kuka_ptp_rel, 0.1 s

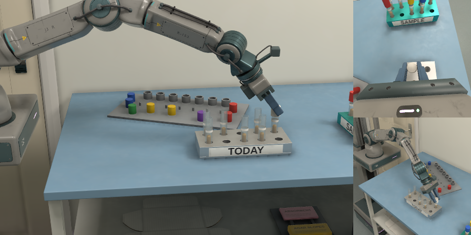R joints -2 63 -25 51 45 38 -34, 875 -91 955, 59 4 -81, 5 -100 -1, 25. Torso joints 532. Base. Camera 501 -1449 1492, 7 92 -38, 100 -8 -1

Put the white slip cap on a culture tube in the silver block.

PTP_REL {A1 0.03, A2 0.09, A3 0.03, A4 -0.08, A5 0.00, A6 -0.02, A7 0.01}
GRIP(22.2)
